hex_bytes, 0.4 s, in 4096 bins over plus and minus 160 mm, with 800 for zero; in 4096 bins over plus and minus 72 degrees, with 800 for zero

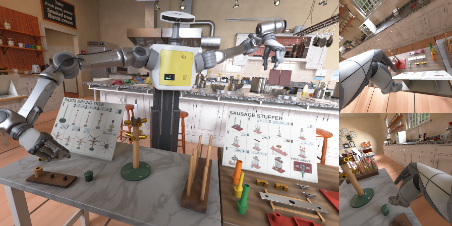R -365 322 522, 67 67 31, 55 -17 -81, 25, tips 14 22 134, 17 80 135, 7 47 80, -11 44 71. L 529 -33 866, 0 100 0, -26 0 97, 24, tips 14 -23 134, 17 -78 135, 7 -47 80, -11 -43 71. Base. Camera 471, 2 27 96, 100 -6 0

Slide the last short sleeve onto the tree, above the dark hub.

4804B065A78075A94DC188008008008008008008008008008008008008047FF7FF800800800C4C800800800800800800800800800800800800800800800
